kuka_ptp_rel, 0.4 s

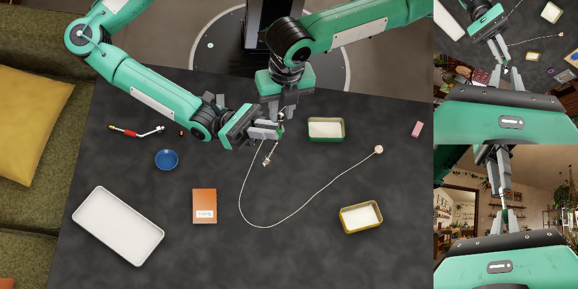R joints 64 47 -73 106 -113 -35 -5, 644 -94 331, 41 68 60, 79 -60 15, 12. L joints 122 -1 -96 61 -70 96 75, 635 -89 397, 20 3 -98, -22 98 -2, 23. Torso joints 500. Camera 1323 -272 1718, -42 3 -91, 1 100 3

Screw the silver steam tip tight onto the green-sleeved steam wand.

R: GRIP(0.0)
L: PTP_REL {A1 1.31, A2 -0.10, A3 -2.38, A4 0.10, A5 2.28, A6 -1.45, A7 31.65}
L: GRIP(0.6)
